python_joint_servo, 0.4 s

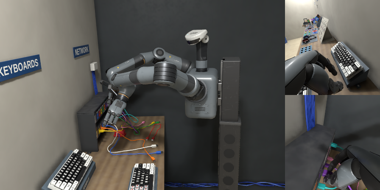R joints 121 18 -120 59 -77 84 -35, 644 1 207, 37 5 -93, 11 -99 -2, 2, tips 22 33 125, 25 60 124, 6 44 75, -13 40 67. L joints 126 96 -125 120 -112 93 -27, 486 387 221, 45 10 -89, 22 -97 0, 9, tips 25 -28 124, 25 -64 125, 6 -43 75, -13 -40 67. Torso joints 605. Base. Camera -73 1486 674, 30 -92 -25, -95 -30 -5
right.servo_j([2.116, 0.315, -2.099, 1.034, -1.337, 1.469, -0.604])
right.gripper.move(0.002)
right.move_thumb(0.022, 0.033, 0.125)
right.move_index(0.025, 0.060, 0.124)
right.move_middle(0.006, 0.044, 0.075)
right.move_ring(-0.013, 0.040, 0.067)
left.servo_j([2.206, 1.679, -2.184, 2.092, -1.960, 1.628, -0.476])
left.gripper.move(0.009)
left.move_thumb(0.025, -0.028, 0.124)
left.move_index(0.025, -0.064, 0.125)
left.move_middle(0.006, -0.043, 0.075)
left.move_ring(-0.013, -0.040, 0.067)
torso.move(0.605)
base.move(0.000, 0.000, 0.000)

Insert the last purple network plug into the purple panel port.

right.servo_j([2.114, 0.312, -2.100, 1.027, -1.339, 1.466, -0.606])
right.gripper.move(0.016)
right.move_thumb(0.027, 0.025, 0.124)
right.move_index(0.025, 0.067, 0.125)
right.move_ring(-0.013, 0.041, 0.067)
left.servo_j([2.205, 1.677, -2.184, 2.091, -1.959, 1.627, -0.476])
left.gripper.move(0.010)
left.move_thumb(0.025, -0.027, 0.124)
